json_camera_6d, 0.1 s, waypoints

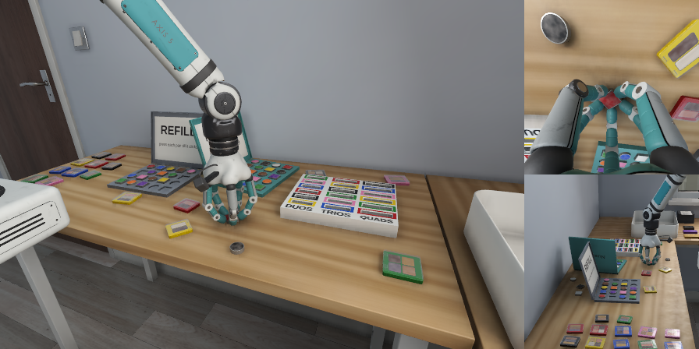R -71 90 622, 4 92 38, -26 -36 89, 27, tips 0 -23 146, 20 -6 146, 12 17 146, -12 17 146, -21 -7 146. Base. Camera 333, -4 -92 -38
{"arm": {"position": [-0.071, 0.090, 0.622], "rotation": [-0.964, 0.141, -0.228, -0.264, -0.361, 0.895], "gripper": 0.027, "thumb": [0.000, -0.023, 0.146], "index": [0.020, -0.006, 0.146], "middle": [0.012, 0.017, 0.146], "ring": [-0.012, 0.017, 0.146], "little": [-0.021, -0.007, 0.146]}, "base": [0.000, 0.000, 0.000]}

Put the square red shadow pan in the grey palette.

{"arm": {"position": [-0.080, 0.068, 0.619], "rotation": [-0.966, 0.137, -0.220, -0.255, -0.364, 0.896], "gripper": 0.012, "thumb": [0.000, -0.019, 0.144], "index": [0.014, -0.005, 0.143], "middle": [0.009, 0.011, 0.143], "ring": [-0.010, 0.013, 0.143], "little": [-0.015, -0.005, 0.143]}, "base": [0.000, 0.000, -0.001]}
